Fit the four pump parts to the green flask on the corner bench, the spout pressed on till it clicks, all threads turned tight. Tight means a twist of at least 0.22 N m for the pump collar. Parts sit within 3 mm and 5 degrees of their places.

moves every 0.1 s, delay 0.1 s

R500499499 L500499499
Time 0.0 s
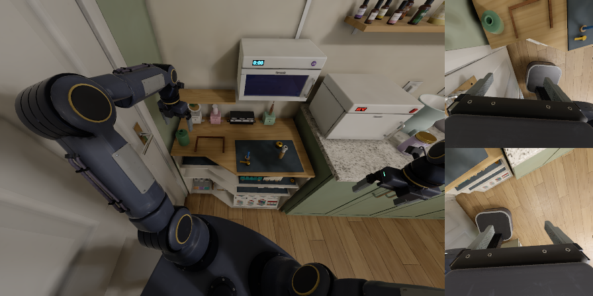C552 R627626295500600500593500463110e590540232 L449621373500600500593500463110e437540299

B504497505
B516491519
B529483534
B538478543
B540477546
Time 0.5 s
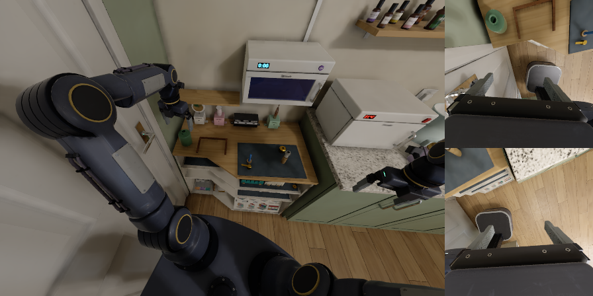C552 R627626295500600500593500463110e590540232 L450621374500600500593500463110e437540300

B533481539
R497498498 B521488527
L497499497
hold
hold
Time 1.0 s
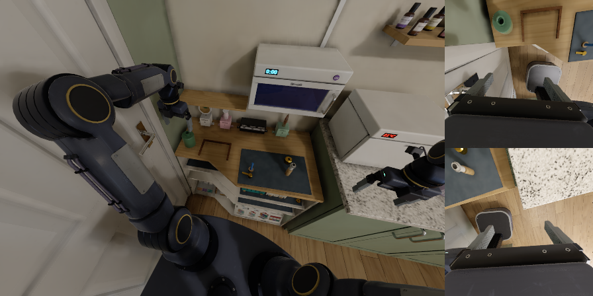C552 R627626295500600500593500463110e590540232 L449620373500600500593500463110e437540299

hold
hold
hold
hold
R497503504500500500460 L499506505500500500460
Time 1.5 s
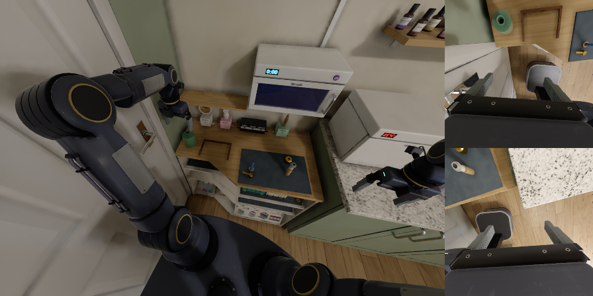C552 R627626295500600500593500463110e590540232 L449621374500600500593500463110e437540299

R493509511500500500460 L498514512500500500460
R488515521500500500460 L496524521500500500460
R482519529500500500460 L495531528500500500460
R479523535500500500460 L495536533500500500461
R478524537500500500460 L495538535
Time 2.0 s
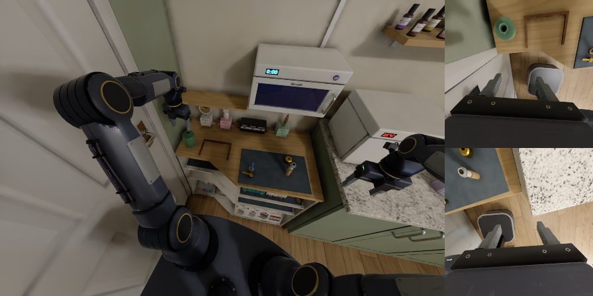C552 R619636310500600499593500463056e595543241 L447637388500600499593500463057e440547314

R477524539501500500473 L495540536
R477523539 L494539535
R478523538 L494538534
R478524538 L495537533
R478524538 L496533529
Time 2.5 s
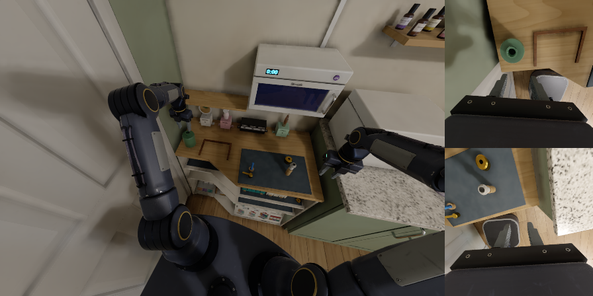C552 R606650331500600499593500463036e599551261 L444658407500600499593499463050e442564334

R478524538 L497529524
R479524536 L498523517
R480523534 L499516511
R483521529 L499511505
R486518523 L500507501
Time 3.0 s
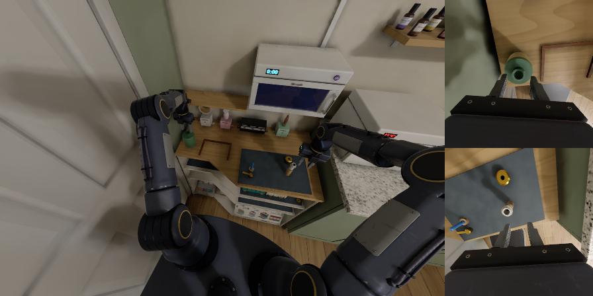C552 R597662348500600499593500463036e597563281 L443668414500600499593500463050e443577342

R490514516
R494511510
R498509504 L500499498
R499506501
R500503499
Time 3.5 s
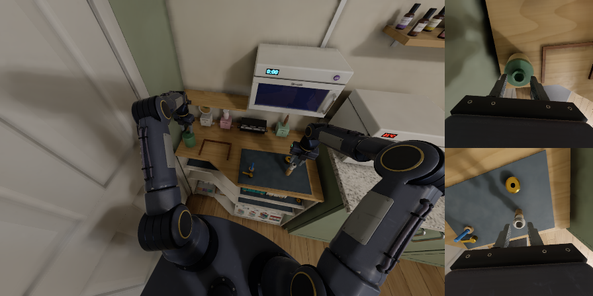C552 R593668354500600500593500463036e595568287 L443669414500600499593500463050e443577342

hold
hold
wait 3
R500499498 L501498498
R501498498
hold
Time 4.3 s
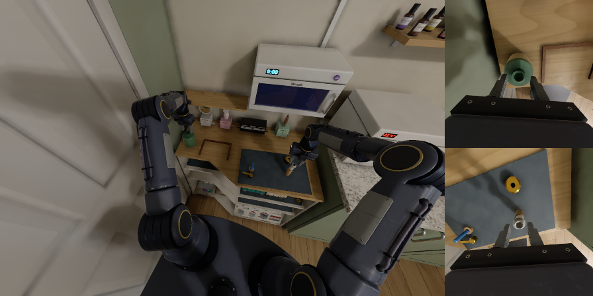C552 R594668354500600500593500463036e595567287 L443669414500600500593500463050e443577342

hold
R500500499
L500500499
R500504498 L499505499
R500508498 L499511498
R500510499 L500513498
R500508499 L500511499
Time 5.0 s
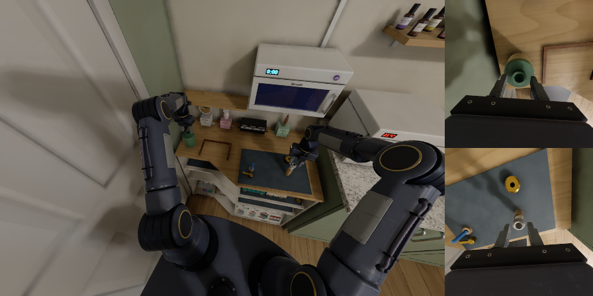C552 R594670354500600500593500463036e596569288 L443672413500600499593500463050e443579343

R501504499 L500506499
hold
hold
R500499499500500500464 L501498499500500500460
L501499499500500500460
L500499499501500500460
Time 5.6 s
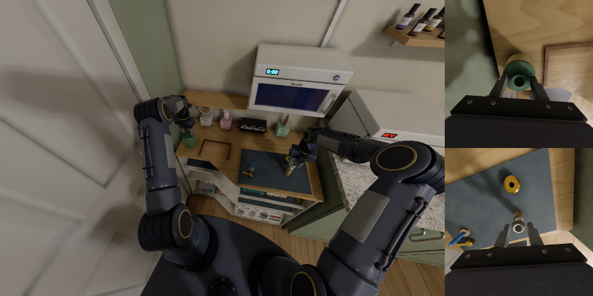C552 R594672354500600500593500463036e596569288 L443675413500600499593500463050e443580344

L500499498501500500460
L500498498500500500468
hold
hold
hold
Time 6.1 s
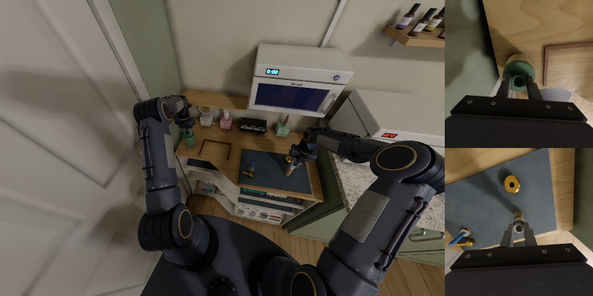C552 R594672354500600500593500463020e596569288 L443675413500600500593500463032e443579343

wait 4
L500498500
hold
L500498499
hold
hold
L500490499
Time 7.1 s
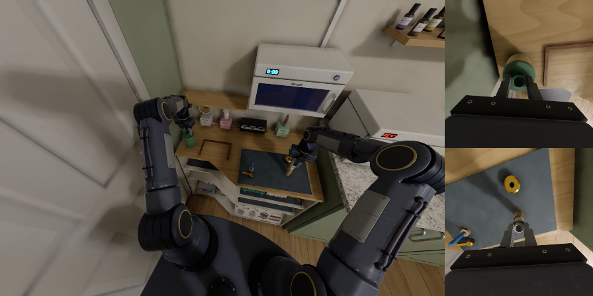C552 R594672354500600500593500463020e596569288 L443675413500600500593500463032e443579344

L501482498
L509476496
L520474492
L534478487
L545485482
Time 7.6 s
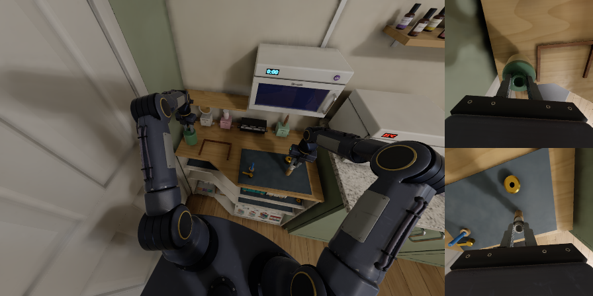C552 R594672354500600500593500463020e596569288 L451665410500600500593500463032e446571340

L552491480
L553494480
L553497480
L551497480
L551498480
